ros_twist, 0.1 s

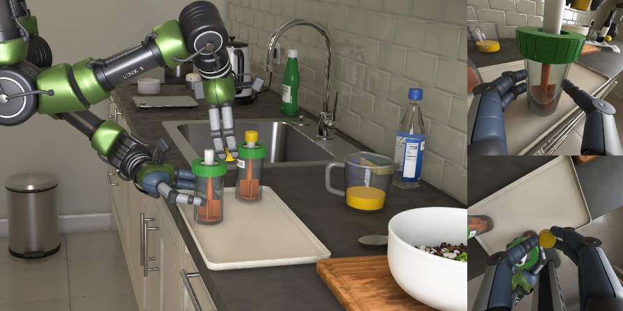R 514 -264 169, 17 -12 -98, -35 -93 6, 16, tips 0 -16 143, 12 16 146, -12 17 146. L 487 -197 55, 79 -59 -17, -60 -80 0, 51, tips 0 34 145, 12 -34 146, -12 -34 146. Camera 225 -1434 501, 24 93 -27, 97 -24 4

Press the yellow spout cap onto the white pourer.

right_twist: {linear: {x: -0.062, y: 0.144, z: 0.015}, angular: {x: -0.06, y: 0.04, z: 0.14}}
right_gripper: {position: 0.001}
right_thumb: {thumb_x: 0.000, thumb_y: 0.000, thumb_z: 0.000}
right_index: {index_x: 0.000, index_y: 0.000, index_z: 0.000}
right_middle: {middle_x: 0.000, middle_y: 0.000, middle_z: 0.000}
left_twist: {linear: {x: -0.001, y: 0.003, z: 0.001}, angular: {x: 0.00, y: 0.00, z: 0.00}}
left_gripper: {position: 0.036}
left_thumb: {thumb_x: 0.000, thumb_y: 0.000, thumb_z: 0.000}
left_index: {index_x: 0.000, index_y: 0.000, index_z: 0.000}
left_middle: {middle_x: 0.000, middle_y: 0.000, middle_z: 0.000}
